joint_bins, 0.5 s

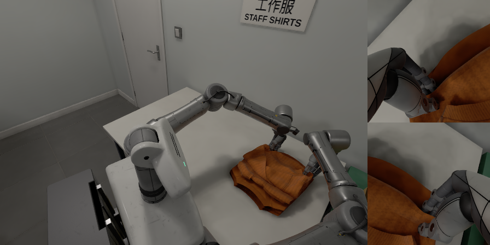R joints 82 34 -68 67 79 -86 48, 759 -121 57, -47 -1 -88, 88 1 -47, 12, tips 16 33 135, 25 60 137, 6 61 136, -11 60 131. L joints 100 30 -103 68 106 -65 58, 748 62 50, -47 -4 -88, -88 -7 47, 8, tips 16 -35 136, 26 -58 136, 6 -60 136, -11 -64 131. Torso joints 587. Base. Camera -4 -257 792, 40 67 -63, 85 -53 -2

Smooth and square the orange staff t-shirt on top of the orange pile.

127 129 128 129 128 128 129 0 128 129 128 128 125 127 128 123 128 128 123 128 128 128 128 129 127 129 129 0 128 126 127 127 129 128 128 132 128 128 134 128 128 128 128 128
